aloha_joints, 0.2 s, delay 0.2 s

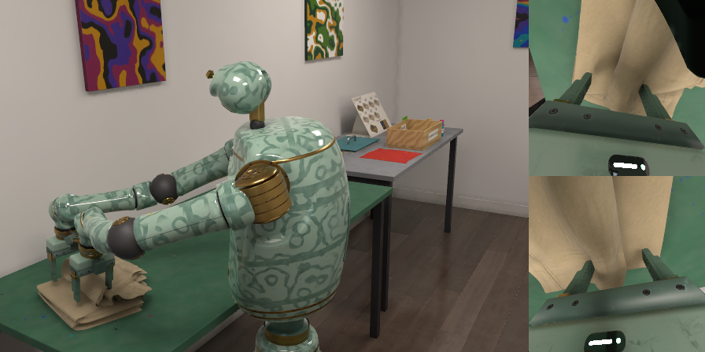R joints 69 8 -49 41 71 -105 -77, 640 -186 65, 10 -9 -99, 72 69 1, 85. L joints 78 -1 -90 61 95 -86 44, 535 -56 65, 12 -11 -99, -72 -70 -1, 85. Torso joints 342. Base. Camera 89 1312 764, -3 -96 -27, -100 4 -3
[1.364, -0.017, -1.572, 1.067, 1.658, -1.507, 0.761, 0.77, 1.197, 0.132, -0.850, 0.723, 1.236, -1.838, -1.349, 0.78, 0.342, 0.000, 0.000, 0.000]

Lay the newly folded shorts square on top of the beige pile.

[1.363, -0.008, -1.561, 1.039, 1.664, -1.504, 0.718, 1.00, 1.254, 0.060, -0.862, 0.557, 1.205, -1.756, -1.427, 0.99, 0.342, 0.000, 0.000, 0.001]
